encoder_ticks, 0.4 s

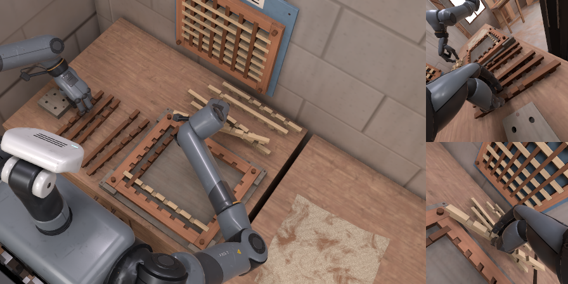R joints 44 27 -56 96 21 -69 51, 617 13 960, 5 0 -100, 96 29 5, 7, tips 16 35 123, 24 58 125, 6 59 124, -13 42 58. L joints 11 87 -31 99 127 -66 -92, 421 390 916, 0 -6 -100, -1 100 -6, 18, tips 16 -29 124, 25 -64 125, 6 -64 125, -13 -40 66. Torso joints 738. Base. Camera -75 -387 2264, 43 24 -87, 59 -81 7
2546,2358,1411,3137,2285,1261,2633,7,16,35,123,24,58,125,6,59,124,-13,42,58,2176,3043,1698,3178,3498,1301,1006,18,16,-29,124,25,-64,125,6,-64,125,-13,-40,66,738,0,0,2048

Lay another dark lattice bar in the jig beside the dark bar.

2533,2438,1417,3211,2427,1343,2434,0,23,72,103,22,37,116,6,43,115,-13,42,57,2176,3043,1698,3178,3498,1301,1006,18,16,-30,124,25,-64,125,6,-64,124,-13,-40,66,738,0,0,2048
